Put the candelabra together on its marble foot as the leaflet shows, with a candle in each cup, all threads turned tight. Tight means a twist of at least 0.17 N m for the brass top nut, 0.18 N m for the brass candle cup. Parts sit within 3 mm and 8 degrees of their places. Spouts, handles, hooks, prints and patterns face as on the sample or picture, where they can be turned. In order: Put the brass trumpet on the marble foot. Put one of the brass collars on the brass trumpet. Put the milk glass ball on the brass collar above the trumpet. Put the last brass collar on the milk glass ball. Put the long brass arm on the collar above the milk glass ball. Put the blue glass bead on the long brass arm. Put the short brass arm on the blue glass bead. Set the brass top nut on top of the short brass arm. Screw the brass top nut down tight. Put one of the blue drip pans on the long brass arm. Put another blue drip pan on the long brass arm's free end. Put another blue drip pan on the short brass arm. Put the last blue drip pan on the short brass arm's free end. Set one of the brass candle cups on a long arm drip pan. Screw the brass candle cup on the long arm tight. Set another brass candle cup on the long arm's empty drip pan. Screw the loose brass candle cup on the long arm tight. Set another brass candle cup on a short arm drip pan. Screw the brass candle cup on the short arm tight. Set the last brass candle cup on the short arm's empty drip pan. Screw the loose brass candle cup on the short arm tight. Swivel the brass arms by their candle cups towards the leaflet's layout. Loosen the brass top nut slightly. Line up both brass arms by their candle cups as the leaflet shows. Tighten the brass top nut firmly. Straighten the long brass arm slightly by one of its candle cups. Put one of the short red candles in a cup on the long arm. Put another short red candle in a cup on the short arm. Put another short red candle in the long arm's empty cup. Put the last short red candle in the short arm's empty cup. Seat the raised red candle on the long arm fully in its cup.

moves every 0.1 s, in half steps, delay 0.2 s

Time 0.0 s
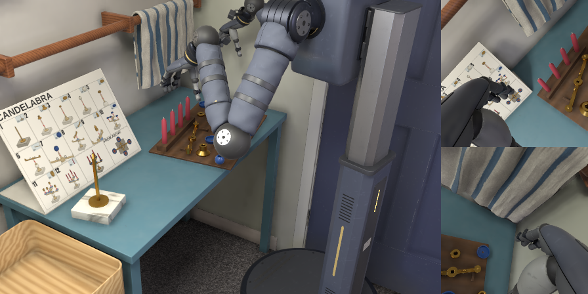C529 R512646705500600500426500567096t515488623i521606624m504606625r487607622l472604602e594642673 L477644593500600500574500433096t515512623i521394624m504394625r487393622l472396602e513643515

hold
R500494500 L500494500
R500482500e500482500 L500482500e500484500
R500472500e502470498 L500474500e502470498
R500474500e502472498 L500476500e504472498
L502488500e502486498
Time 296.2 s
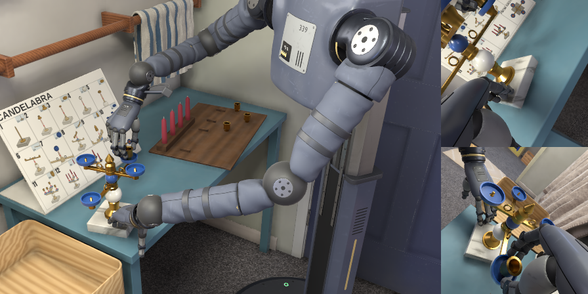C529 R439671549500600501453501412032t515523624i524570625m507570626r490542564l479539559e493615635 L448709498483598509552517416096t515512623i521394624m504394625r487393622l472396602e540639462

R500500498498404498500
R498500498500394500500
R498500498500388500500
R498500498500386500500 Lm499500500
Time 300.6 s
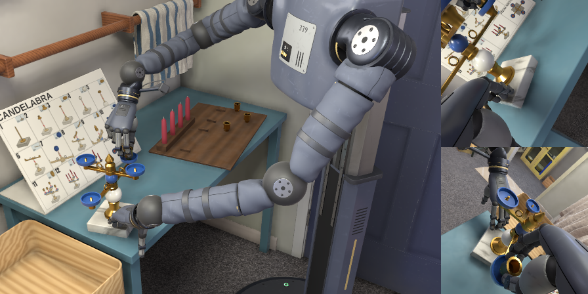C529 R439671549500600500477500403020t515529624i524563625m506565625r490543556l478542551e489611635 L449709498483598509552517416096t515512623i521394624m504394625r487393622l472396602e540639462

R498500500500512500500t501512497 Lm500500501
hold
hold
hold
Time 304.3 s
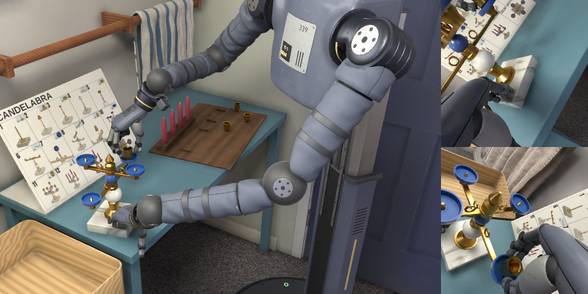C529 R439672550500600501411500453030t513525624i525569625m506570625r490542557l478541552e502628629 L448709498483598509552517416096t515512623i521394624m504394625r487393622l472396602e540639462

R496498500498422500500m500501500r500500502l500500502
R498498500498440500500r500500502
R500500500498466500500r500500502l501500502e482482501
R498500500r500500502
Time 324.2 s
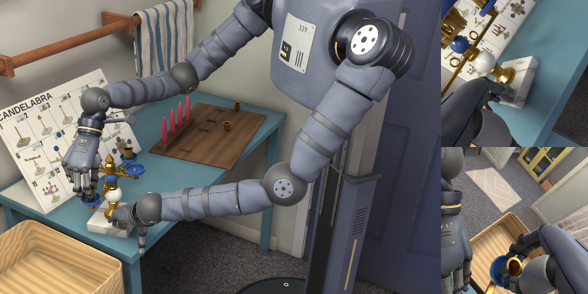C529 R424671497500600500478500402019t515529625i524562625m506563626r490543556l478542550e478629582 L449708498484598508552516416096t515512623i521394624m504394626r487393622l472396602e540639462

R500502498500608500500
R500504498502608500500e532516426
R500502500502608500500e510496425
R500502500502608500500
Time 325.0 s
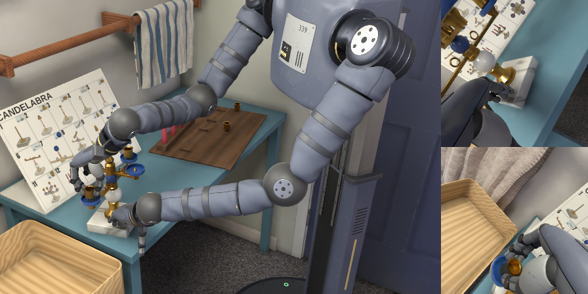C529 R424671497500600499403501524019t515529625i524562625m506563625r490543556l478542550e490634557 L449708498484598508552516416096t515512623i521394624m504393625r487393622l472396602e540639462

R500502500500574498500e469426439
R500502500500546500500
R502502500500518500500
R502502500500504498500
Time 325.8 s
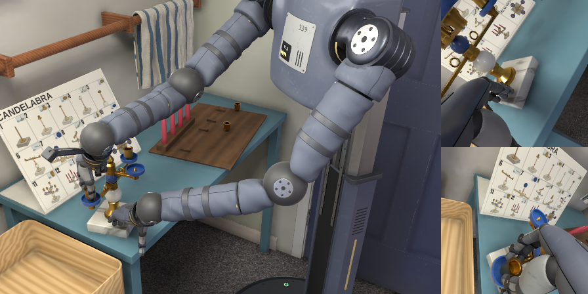C529 R424671497500600500456500590019t515529625i524562625m506563625r490543556l478542550e482616539 L449708498484598508552516416096t515512623i521394624m504393625r487393622l472396602e540639462

R500502500500496500500t500499500i500501500m500501500e491500509
R500500500500476500500t500498500i500502500m500502500e481510537
R500502500500450500500t500497500i500503500m500503500e475522564
R500502500500424500500t500496500i500504500m500504500
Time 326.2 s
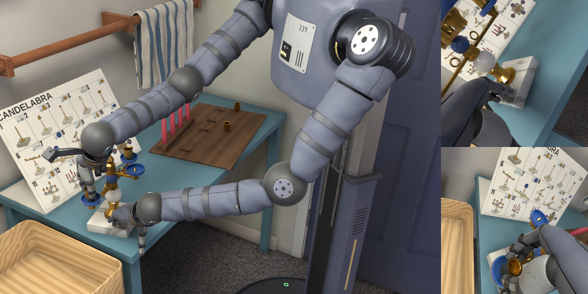C529 R424671497500600500453500588022t515527625i524564625m506565626r490543556l478542550e481616540 L449708498484598508552516416096t515512623i521394624m504393625r487393622l472396602e540639462

R500500502500404500500t500495500i500505500m500505500r500499504l500499503
R502500502500396500500t500497500i500504500
R504500500500394500500t500499500r501497504l501498506
R502498498500394500500r500499505l501499503
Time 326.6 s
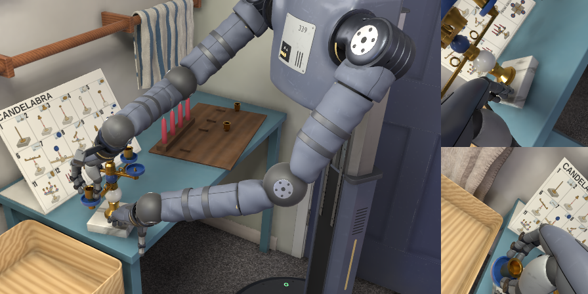C529 R424671497500600500410500544031t515523625i524569625m506570626r490542558l478541552e477623558 L449708498484598508552516416096t515512623i521394624m504393625r487393622l472396602e540639462

R500498500498394498500t500501500r500499505l501498503
R498498500498394498500r500500504l501499503e475468586
R498498500498394500500
R498498500498404500500r500500502
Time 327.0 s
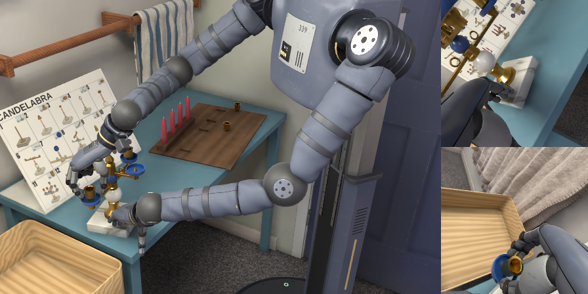C529 R425671497500600501406501465033t515523625i524570625m506571626r490540564l479539557e473623580 L449708498484598508552516416096t515512623i521394624m504393625r487393622l472396602e540639462

R496498500498416500500l500500501
R496496500498422500500
R494496500498424498500
R494496500498426498500
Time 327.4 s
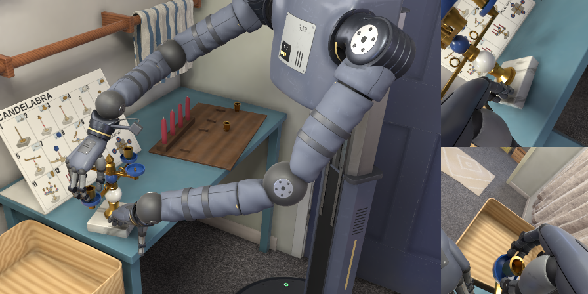C529 R425672497499600502452501413032t515523625i524570625m506571626r490540566l479539559e467614591 L449708498484598508552516416096t515512623i521394624m504393625r487393622l472396602e540639462

R496498500498426500500
R498498500498422500500
R500498498500416500500
R500498498500420500500
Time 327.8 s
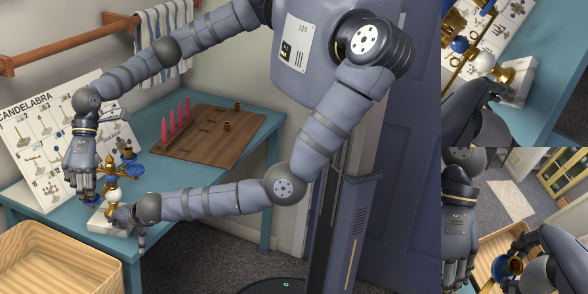C529 R424671498500600501499501400032t515523625i524570625m506571626r490540566l479539559e464610587 L449708498484598508552516416096t515512623i521394624m504393625r487393622l472396602e540639462

R500498498498430500500
R500498498498454500500
R500498500500482500500
R500500504502496502500
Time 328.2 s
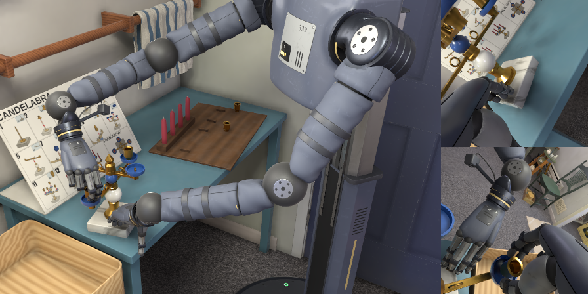C529 R424671497500600499558499419032t515523625i524570625m506571626r490540566l479539559e463606568 L448708498484598508552516416096t515512623i521394624m504393625r487393622l472396602e540639462

hold
hold
R498500498t500504500i500498500m501497500
R498500496500498498500t500507500i500495500m501494500
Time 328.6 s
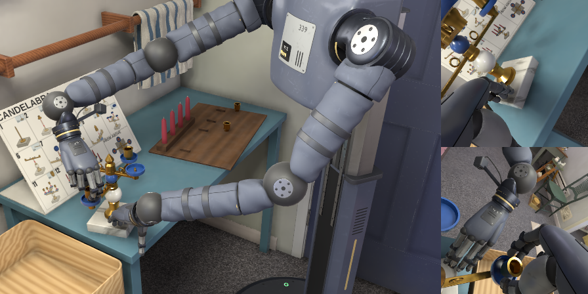C529 R424671497500600500562500421032t515523625i524570625m506571626r490540566l479539559e463605565 L449708498484598508552516416096t515512623i521394624m504393625r487393622l472396602e540639462

Ri500495500
R500500500500498500500t500502500i500495500m500494500
Rt500501499i500495500m500494500
R502500498500506500500t500503499i500499500m500499499
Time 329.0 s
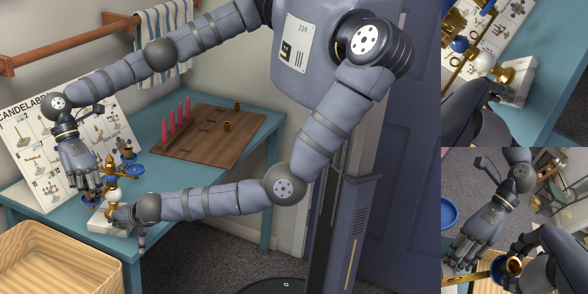C529 R424671497501600500562500422023t515527625i524565625m507565626r490540566l479539559e463604563 L449708498484598508552516416096t515512623i521394624m504393625r487393622l472396602e540639462

R500500500502530500500t500510498i499498499m499498498r500500499
R500500502500556500500t501516496i499496498m499496497r500500497l500501498
R500500502498572500500t502519495i499494498m499494498l501500497e500522598
R502498500500580500500t502517495i499493498r500500497l501501497
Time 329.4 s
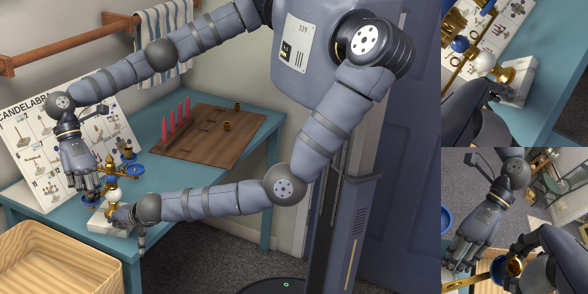C529 R424671497500600501550501413021t515528625i524564625m506563625r490540566l479539559e463606567 L449708497484598508552516416096t515512623i521394624m504393625r487393622l472396602e540639462

R502498498500582500500m500493498r500500497l501501497
R502500496498580500500t502515496i499492498r500500497e512512557
R502498496498576500500r500500497l500500498
R502498498500574500500r500500497l500500498
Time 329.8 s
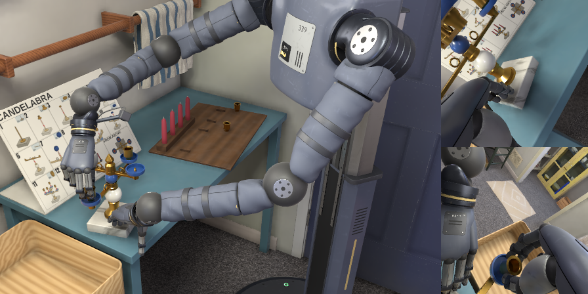C529 R424671497500600501492501400019t515529624i524564625m506563625r490540562l479540555e464609586 L448708498484598508552516416096t515512623i521394624m504393625r487393622l472396602e540639462

R502500498500576500500
R502500496500578500500r500501498l500501498
R502500496500584500500
R500500496500600500500
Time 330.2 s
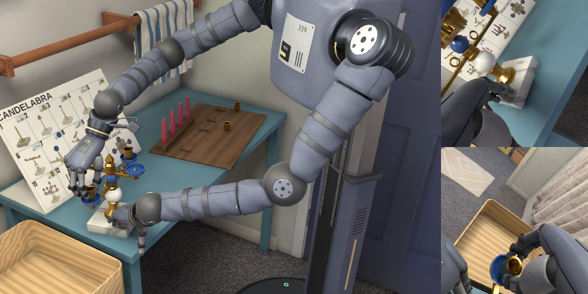C529 R424671497500600500439500420019t515529625i524564625m506563625r490540559l479540553e466612592 L448708498484598508552515416096t515512623i521394624m504393625r487393622l472396602e540639462

R500500496500612498500r500501499l500501499
R500500496502616500500
R498500496502616500500e523516389
R498500498502616500500r499501499
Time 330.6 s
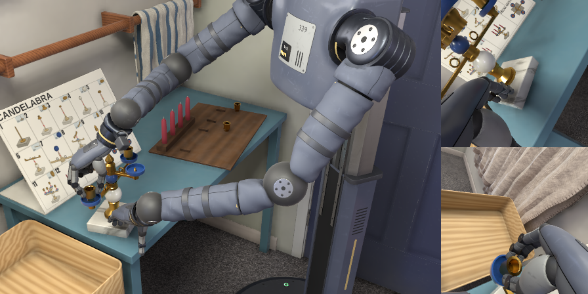C529 R424671497500600499404500474020t514529625i524564625m506563625r490541557l478541552e471621582 L449708498484598508552515416096t515512623i521394624m504393625r487393622l472396602e540639462

R498498498502612498500
R500500498502606498500e519468381
R500500498502600498500t505517495i499494498r500501499e503440390
R500500498502588498500e496422403
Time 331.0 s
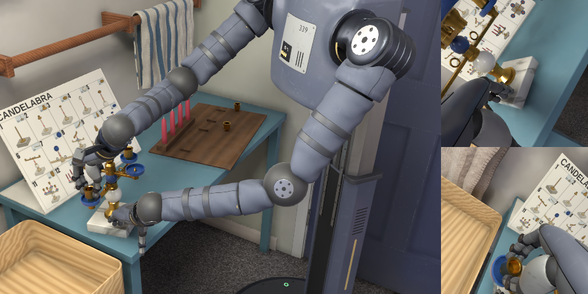C529 R424671497500600499423501564020t513528625i524563625m506563625r490542556l478542551e477623558 L449708498484598508552516416096t515512623i521394624m504393625r487393622l472396602e540639461

R500500498502572498500
R500498500502542498500e504448444
hold
hold
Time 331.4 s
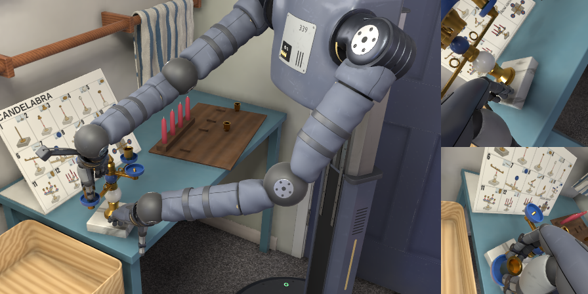C529 R424671497499600500472500596019t515529624i524564625m506563625r490543556l478542551e478609537 L449708498484598508552516416096t515512623i521394624m504393625r487393622l472396602e540639462

R502498500500502498500
hold
hold
R502498500500498498500t502512497i499494498m500495498
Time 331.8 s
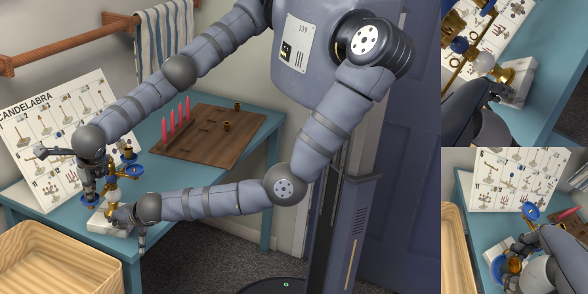C529 R424671497499600500475500597020t515529625i524564625m506563625r490543556l478542551e478607535 L449708498484598508552516416096t515512623i521394624m504393625r487393622l472396602e540639461

R500498500500492498500t501504499i500498499m500498499
R500498500500470498500t500499500i500501500m500501500e477510542
R500498500500444498500t500498500i500502500m500502500
R502500502502418498500t500497500i500503500m500503500e460524595
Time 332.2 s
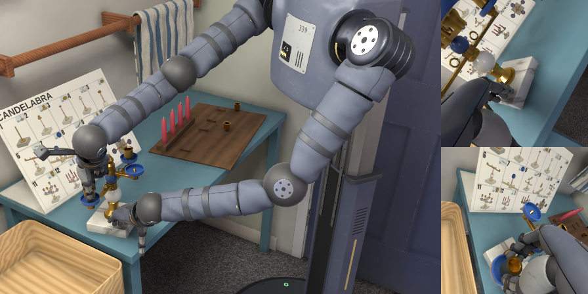C529 R424671497499600500470500595021t515529625i524565625m506564626r490543556l478542551e477607536 L449708498484598508552516416096t515512623i521394624m504393625r487393622l472396602e540639461

R502500502502402498500t500496500i500504500m500504500
R504502500500394498500t500496500m500505500r500498504l501498502
R504500500500390498500m500503500r500499504l501497503
R504500500500388498500r500498507l500499504
